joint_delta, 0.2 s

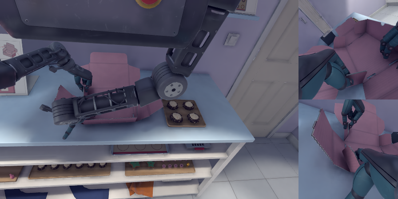R joints 3 -5 -95 71 -30 -87 131, 142 150 24, 4 20 -98, 88 -47 -6, 96, tips 15 -36 107, 21 130 108, 4 130 108, -13 130 105. L joints -8 20 -18 97 -127 72 102, 340 135 75, 0 -1 -100, -2 100 -1, 0, tips 15 -38 124, 17 -50 125, 6 -44 63, -10 -42 56. Torso joints 720. Base. Camera -376 -10 624, 74 -21 -64, -16 -98 13

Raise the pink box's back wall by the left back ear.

R480537527570472482465500t500500500i500500500m500500500r500500500 L500500500500500500500500t503478491i504522489m500499499r500499499 B500500500
